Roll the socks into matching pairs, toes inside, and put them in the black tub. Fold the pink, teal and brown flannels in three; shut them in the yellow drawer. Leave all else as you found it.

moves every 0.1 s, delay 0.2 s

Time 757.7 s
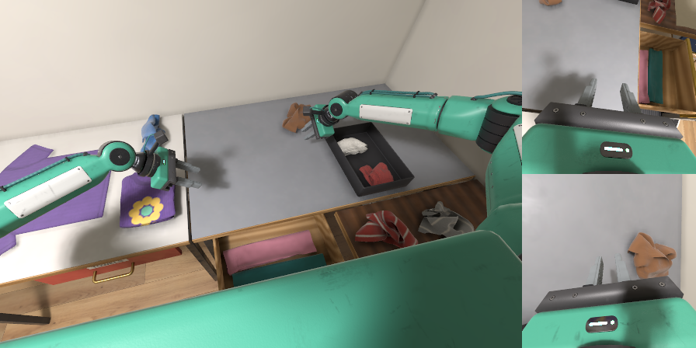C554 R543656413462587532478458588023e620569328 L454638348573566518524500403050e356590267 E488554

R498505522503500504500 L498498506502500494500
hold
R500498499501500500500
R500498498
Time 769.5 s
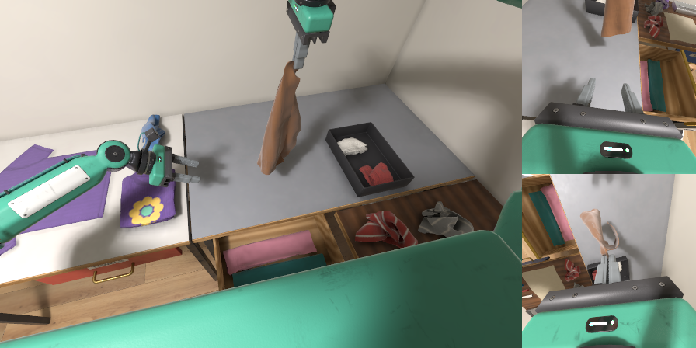C554 R521566375496599514477485596002e609519330 L454637352580557520524501403050e358595265 E488554

hold
hold
R501500499
hold
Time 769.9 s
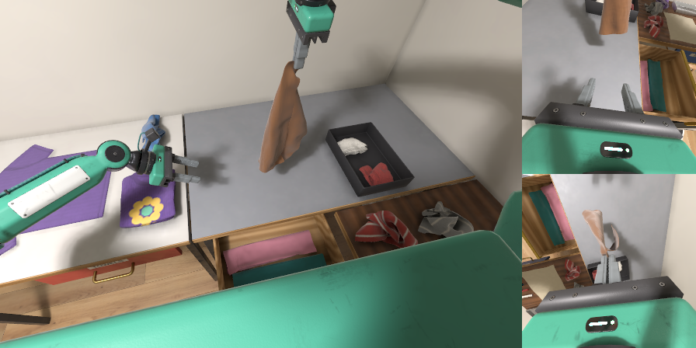C554 R521566375496599514477486596002e609519330 L454637352580557520524501403050e358595265 E488554

hold
hold
hold
hold
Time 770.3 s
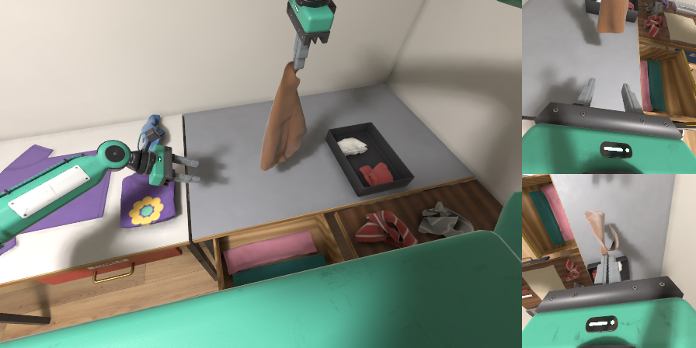C554 R521567375496599514477486596002e609519330 L454637352580557520524501403050e358595265 E488554

hold
hold
hold
hold
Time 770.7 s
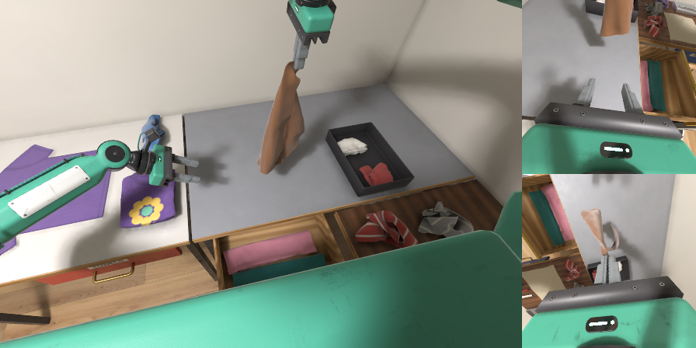C554 R521567375496599514477486596002e609519330 L454637352580557520524501403050e358595265 E488554

hold
hold
hold
hold
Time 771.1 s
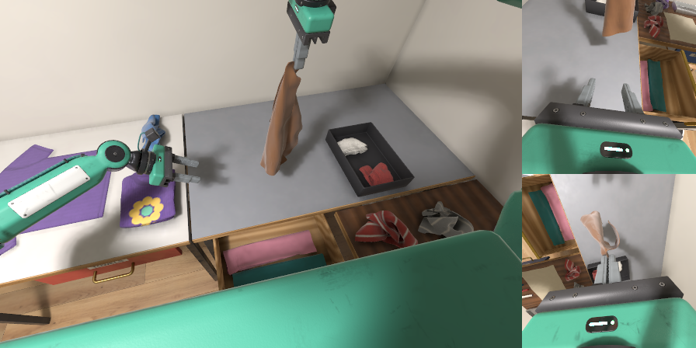C554 R521567375496599514477486596002e609519330 L454637352580557520524501403050e358595265 E488554

hold
hold
hold
hold
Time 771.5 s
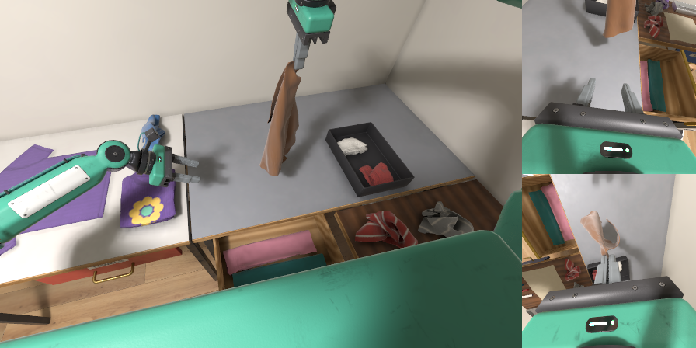C554 R521567375496599514477486596002e609519330 L454637352580557520524501403050e358595265 E488554

hold
hold
hold
hold
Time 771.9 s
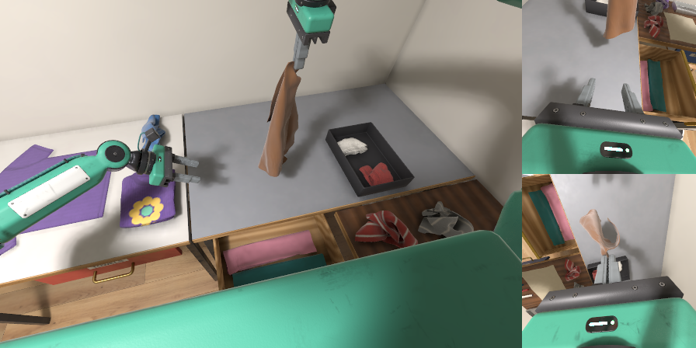C554 R521567375496599514477486596002e609519330 L454637352580557520524501403050e358595265 E488554

hold
hold
hold
hold
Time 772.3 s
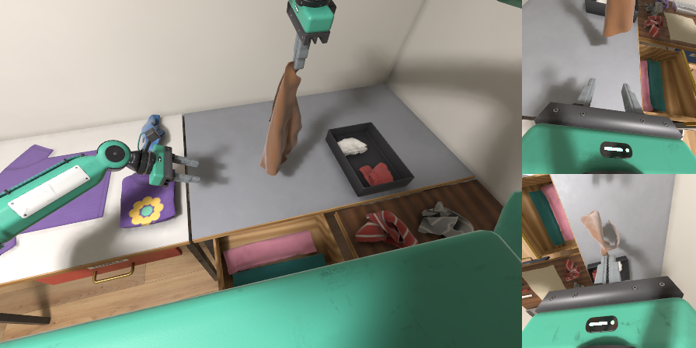C554 R521567375496599514477486596002e609519330 L454637352580557520524501403050e358595265 E488554

hold
hold
hold
hold
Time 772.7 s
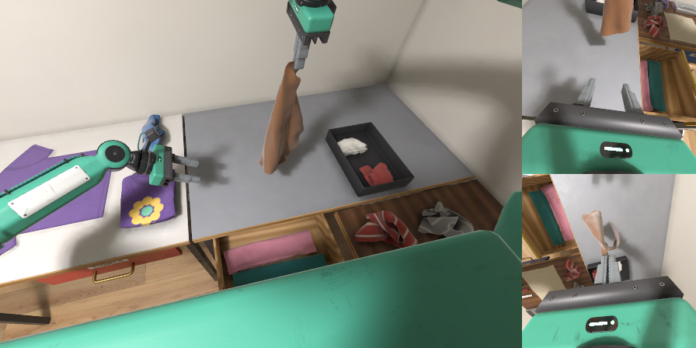C554 R521567375496599514477486596002e609519330 L454637352580557520524501403050e358595265 E488554

hold
hold
hold
hold
